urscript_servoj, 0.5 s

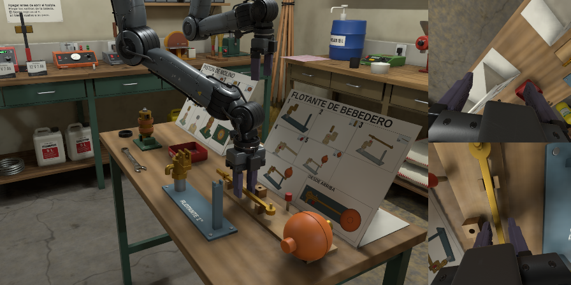R joints 0 -4 -5 69 11 -69 26, 395 -201 38, 0 -1 -100, -51 -86 1, 31. L joints -23 8 -17 131 1 -106 18, 272 170 283, 0 0 -100, 0 -100 0, 94. Torso joints 700. Base. Camera 762 -988 510, -47 80 -36, 86 51 0
servoj([0.0021, -0.0612, -0.0847, 1.1995, 0.1851, -1.2064, 0.4495]) # right
rq_move(170) # right
servoj([-0.4059, 0.1343, -0.2944, 2.2799, 0.0095, -1.8534, 0.3134]) # left
rq_move(0) # left
set_torso([0.700])
set_base([0.000, 0.000, 0.0000])

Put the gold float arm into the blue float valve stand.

servoj([0.0061, -0.0625, -0.0793, 1.1846, 0.1813, -1.1936, 0.4491]) # right
rq_move(254) # right
set_base([0.000, 0.000, -0.0002])
